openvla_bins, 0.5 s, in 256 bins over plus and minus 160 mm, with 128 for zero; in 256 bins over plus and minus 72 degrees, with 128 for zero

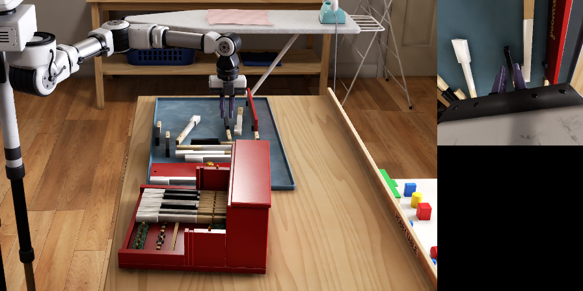R 25 -99 2175, -2 92 40, 100 -1 7, 14. Base. Camera 843, 1 -91 -40

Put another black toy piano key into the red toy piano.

128 140 133 128 128 128 34 128 128 128
